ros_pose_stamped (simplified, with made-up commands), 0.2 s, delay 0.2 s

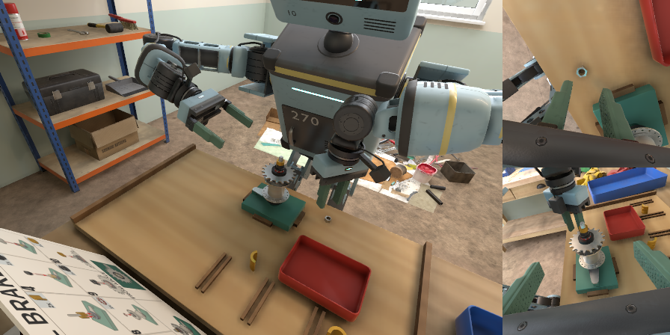R 421 -110 198, -3 94 -34, 100 3 0, 110. L 376 131 83, 0 0 -100, 80 -60 0, 34. Base. Camera 874 200 495, -70 -40 -59, -53 84 6
right_pose: {position: {x: 0.4214, y: -0.1097, z: 0.1981}, orientation: {x: -0.569, y: -0.589, z: -0.400, w: 0.411}}
right_gripper: {position: 0.1100}
left_pose: {position: {x: 0.3763, y: 0.1315, z: 0.0834}, orientation: {x: -0.896, y: -0.445, z: 0.002, w: 0.002}}
left_gripper: {position: 0.0341}
base: {forward: 0.0000, left: 0.0000, turn_left: 0.000}

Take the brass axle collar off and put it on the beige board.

right_pose: {position: {x: 0.4216, y: -0.1099, z: 0.1982}, orientation: {x: -0.569, y: -0.589, z: -0.400, w: 0.411}}
left_pose: {position: {x: 0.3924, y: 0.0842, z: 0.1640}, orientation: {x: -0.896, y: -0.445, z: 0.002, w: 0.003}}
base: {forward: 0.0000, left: 0.0001, turn_left: 0.000}
